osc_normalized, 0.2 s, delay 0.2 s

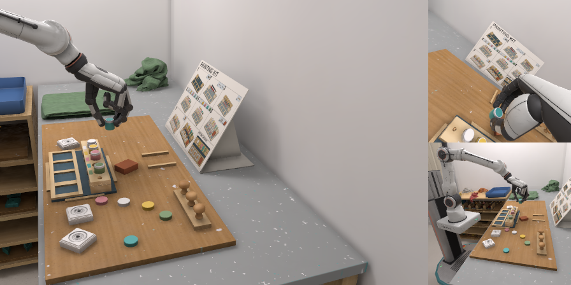R 598 210 955, 1 1 -100, 96 27 2, 22, tips 22 44 176, 34 88 178, 9 87 178, -14 61 80, -31 60 72. Base. Camera 733 -1030 1416, 14 91 -40, 99 -14 4

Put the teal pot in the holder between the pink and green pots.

[-0.067, -0.247, -0.108, -0.001, -0.007, -0.021, 0.90, 0.000, 0.000, 0.000, 0.000, 0.000, 0.000, 0.000, 0.000, 0.000, 0.000, 0.000, 0.000, 0.000, 0.000, 0.000, 0.000, 0.000, 0.000]
